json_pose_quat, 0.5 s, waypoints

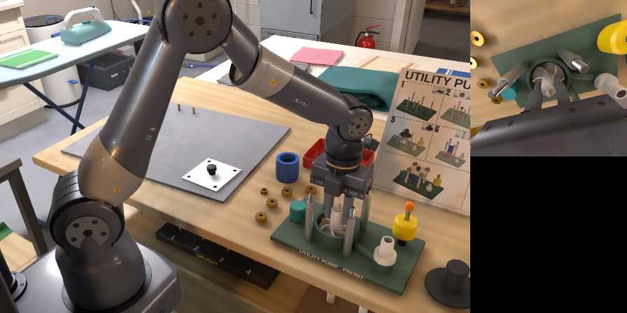R 413 -312 70, 0 -1 -100, -4 -100 1, 26. Base. Camera -275 -528 651, 70 47 -53, 54 -84 -4
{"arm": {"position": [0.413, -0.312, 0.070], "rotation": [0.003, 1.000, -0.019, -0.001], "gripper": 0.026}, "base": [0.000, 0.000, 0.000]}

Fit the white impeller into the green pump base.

{"arm": {"position": [0.412, -0.311, 0.066], "gripper": 0.046}}
